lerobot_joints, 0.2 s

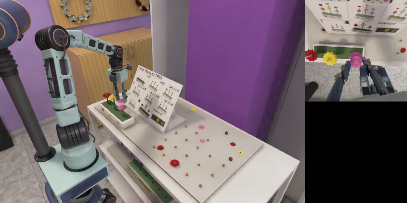R joints -75 18 -52 109 17 61 1, 395 219 199, -1 0 -100, 26 -96 0, 44. Torso joints 373. Base. Camera -136 -698 819, 55 65 -53, 75 -66 -4
{"j1.pos": -74.8, "j2.pos": 18.5, "j3.pos": -52.0, "j4.pos": 109.1, "j5.pos": 16.8, "j6.pos": 60.8, "j7.pos": 0.6, "grip.pos": 32, "t1.pos": 373.5, "forward.pos": 0.0, "left.pos": 0.0, "turn_left.pos": 0.0}

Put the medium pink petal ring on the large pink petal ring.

{"j1.pos": -74.5, "j2.pos": 19.4, "j3.pos": -51.4, "j4.pos": 110.1, "j5.pos": 17.4, "j6.pos": 58.7, "j7.pos": 0.3, "grip.pos": 28, "t1.pos": 373.5, "forward.pos": 0.0, "left.pos": 0.0, "turn_left.pos": 0.0}
